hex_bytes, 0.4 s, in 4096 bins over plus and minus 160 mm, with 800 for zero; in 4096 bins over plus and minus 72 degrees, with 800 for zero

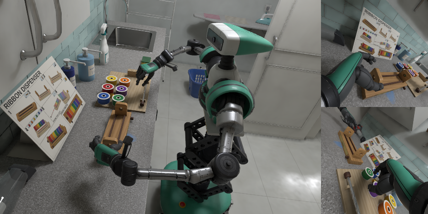R -23 697 1151, -40 89 -21, -63 -44 -64, 22, tips 15 21 125, 15 73 125, 7 43 74, -10 40 66, -21 39 59. L -119 693 680, 3 38 93, 100 2 -4, 74, tips 15 -2 124, 24 -92 125, 6 -92 125, -10 -40 66, -21 -39 60. Base. Camera 1725, 8 59 80, 99 -13 0

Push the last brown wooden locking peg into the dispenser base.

57C66073484F8F297DC4680080080080080080080080080080080080080080080074A8048397FA8007F0399800800800800800800800800800800800800800800800800800800
